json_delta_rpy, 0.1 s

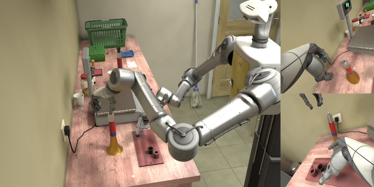R 538 11 99, -9 79 -60, 99 11 -1, 73, tips 9 -10 133, 17 111 134, 6 47 83, -11 43 71. L 732 93 295, 3 -12 -99, -90 43 -8, 48, tips 13 -19 134, 25 -83 135, 7 -83 135, -11 -83 132. Base. Camera 526 1115 941, 4 -87 -49, -100 -2 -4

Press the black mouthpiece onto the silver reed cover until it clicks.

{"right": {"position": {"x": 0.5, "y": 0.5, "z": -2.9}, "rotation": {"roll": 0.0, "pitch": -0.2, "yaw": 0.5}, "grip": 0.67, "thumb": {"thumb_x": 0.3, "thumb_y": 3.1, "thumb_z": 0.0}, "index": {"index_x": 0.3, "index_y": -2.0, "index_z": 1.1}, "middle": {"middle_x": -0.1, "middle_y": 0.0, "middle_z": -1.1}}, "left": {"position": {"x": -1.0, "y": -4.4, "z": 0.5}, "rotation": {"roll": 0.5, "pitch": -0.2, "yaw": -0.3}, "grip": 0.43, "thumb": {"thumb_x": 1.0, "thumb_y": -2.9, "thumb_z": 0.0}, "index": {"index_x": 0.0, "index_y": 1.9, "index_z": 0.0}, "middle": {"middle_x": 0.0, "middle_y": 3.0, "middle_z": 0.0}, "ring": {"ring_x": 0.0, "ring_y": 2.5, "ring_z": 0.0}}}
